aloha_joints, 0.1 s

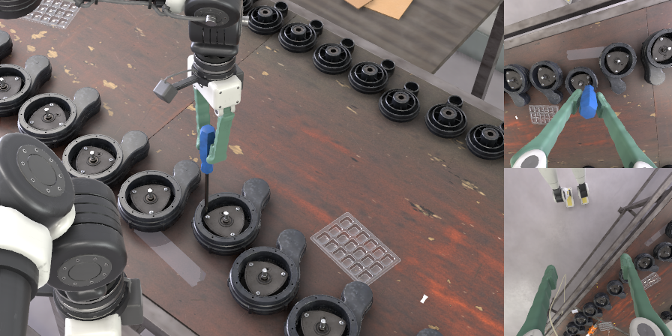R joints 156 -9 -92 87 -83 39 -172, 425 86 406, 0 0 -100, 0 100 0, 124. L joints -40 127 51 67 -78 28 123, 578 577 194, -4 -13 -99, -38 92 -11, 23. Torso joints 466. Camera 503 -343 1241, 10 64 -77, 99 -12 3
[-0.704, 2.210, 0.891, 1.170, -1.357, 0.491, 2.148, 0.19, 2.725, -0.159, -1.610, 1.517, -1.443, 0.684, -3.002, 1.00, 0.466]

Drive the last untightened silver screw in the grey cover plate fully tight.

[-0.741, 2.201, 0.960, 1.150, -1.398, 0.458, 2.545, 0.00, 2.723, -0.158, -1.610, 1.519, -1.442, 0.683, -3.000, 1.00, 0.466]
